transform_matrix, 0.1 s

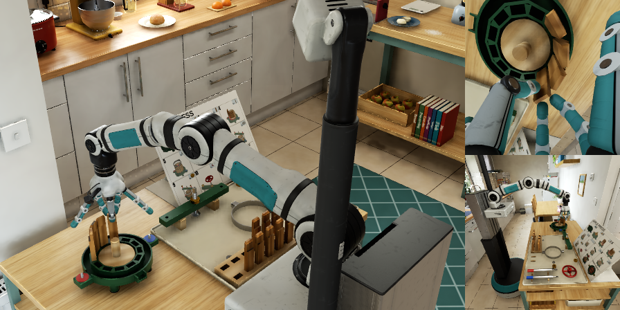R 780 72 161, 0 -1 -100, 87 -50 0, 22, tips 0 -19 146, 109 -36 132, 11 16 147, -11 15 146, -110 -36 131. Base. Camera -493 864 1251, 60 -61 -52, -72 -70 0
matrix: 0.498 0.867 -0.003 0.780 0.867 -0.498 -0.006 0.072 -0.007 0.000 -1.000 0.161; gripper: 0.022; thumb: 0.000 -0.019 0.146; index: 0.109 -0.036 0.132; middle: 0.011 0.016 0.147; ring: -0.011 0.015 0.146; little: -0.110 -0.036 0.131
base: 0.000 0.000 0.000

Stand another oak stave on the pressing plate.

matrix: 0.535 0.845 -0.005 0.774 0.845 -0.535 -0.007 0.069 -0.008 -0.001 -1.000 0.194; thumb: 0.000 -0.020 0.146; index: 0.112 -0.036 0.130; ring: -0.012 0.016 0.146; little: -0.112 -0.037 0.130
